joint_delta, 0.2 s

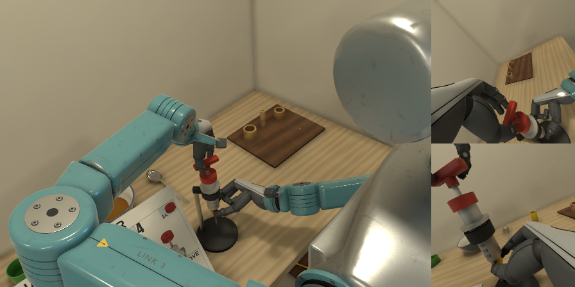R joints 17 26 -52 105 -26 -37 132, 478 -21 107, 42 80 -42, 89 -46 0, 5, tips 16 33 124, 16 60 125, 6 45 62. L joints 103 24 -100 98 83 -49 23, 484 -11 276, 0 1 -100, -57 82 1, 30, tips 15 -24 124, 24 -70 125, 6 -69 126. Torso joints 402. Base. Camera -16 375 857, 58 -49 -65, -71 -70 -10

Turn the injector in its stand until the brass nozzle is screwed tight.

R499500500499500501501495t502513496i502486495m500499501 L435487578398675451121499t499499500i500500500m500500500 T501 B500500500
